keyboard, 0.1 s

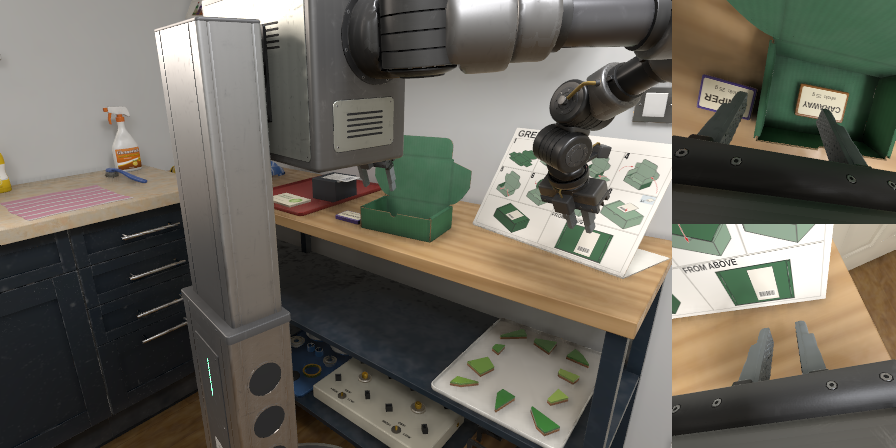R 499 310 856, 47 82 33, 58 0 -82, 26. L 115 305 1217, 23 93 29, 78 0 -62, 78. Base. Camera 429, -1 33 94, 100 3 0

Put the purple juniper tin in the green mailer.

-
